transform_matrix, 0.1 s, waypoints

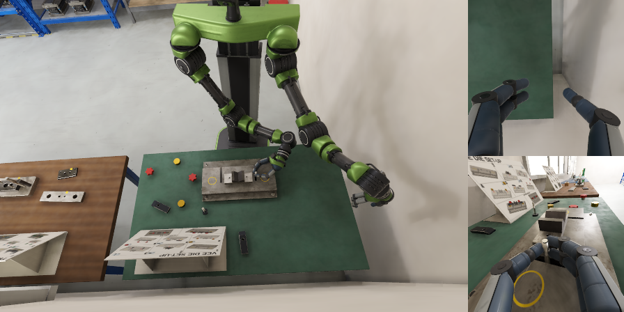R 530 151 933, 49 -83 -27, -86 -50 -1, 4, tips 0 -11 145, 12 9 146, -12 10 147. L 673 610 1032, 0 0 -100, -2 100 0, 53, tips 0 36 146, 12 -34 147, -12 -34 147. Base. Camera 1005 155 1997, -46 -11 -88, -12 99 -6
right matrix: 0.128 -0.864 0.487 0.530 -0.237 -0.504 -0.831 0.151 0.963 -0.009 -0.269 0.933; gripper: 0.004; thumb: 0.000 -0.011 0.145; index: 0.012 0.009 0.146; middle: -0.012 0.010 0.147
left matrix: -1.000 -0.016 0.000 0.673 -0.016 1.000 -0.002 0.610 0.000 -0.002 -1.000 1.032; gripper: 0.053; thumb: 0.000 0.036 0.146; index: 0.012 -0.034 0.147; middle: -0.012 -0.034 0.147
base: 0.000 0.000 0.000

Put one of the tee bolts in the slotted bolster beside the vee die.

right matrix: 0.128 -0.862 0.491 0.543 -0.238 -0.507 -0.828 0.153 0.963 -0.011 -0.270 0.933; gripper: 0.000; thumb: 0.000 -0.003 0.142; index: 0.012 0.001 0.143; middle: -0.012 0.000 0.143
left matrix: -1.000 -0.022 -0.001 0.673 -0.022 1.000 -0.006 0.610 0.001 -0.006 -1.000 1.032; gripper: 0.054; thumb: 0.000 0.037 0.146; index: 0.012 -0.035 0.147; middle: -0.012 -0.035 0.147
base: 0.000 0.000 -0.001
